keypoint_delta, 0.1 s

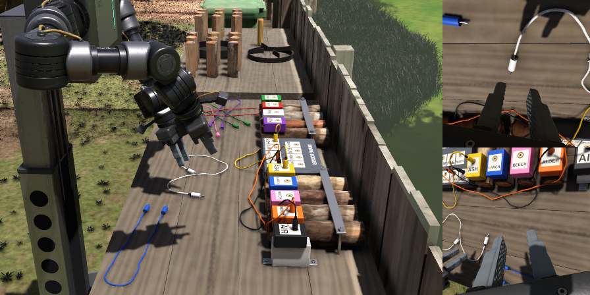R -29 557 1237, 36 85 39, 27 31 -91, 27. L -118 731 1508, 34 93 -10, 29 0 96, 27. Base. Camera 1701, 0 42 91, 100 0 0

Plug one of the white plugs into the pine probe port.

R500500501 L499526499515493494515493494 B500500500
